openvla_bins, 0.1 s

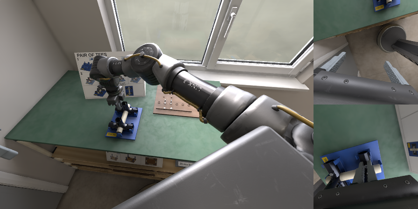R -220 13 737, 0 63 77, 16 -76 63, 10. L -420 99 333, 0 63 78, 82 44 -36, 110. Base. Camera 654, 0 -63 -77

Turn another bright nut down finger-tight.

128 128 128 128 139 142 34 128 128 128 128 128 128 255 128 128 128
